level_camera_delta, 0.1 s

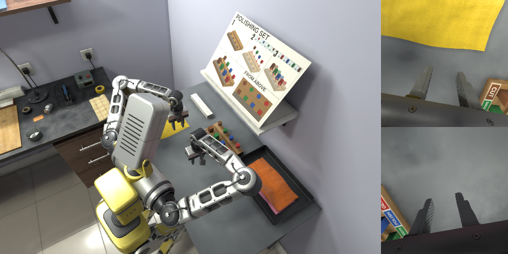R 26 1010 603, -3 100 4, -91 0 -42, 38. L -74 1009 819, 2 100 -5, 91 0 42, 41. Base. Camera 1881, 0 78 63, 100 1 0

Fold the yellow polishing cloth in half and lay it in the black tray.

B500500506
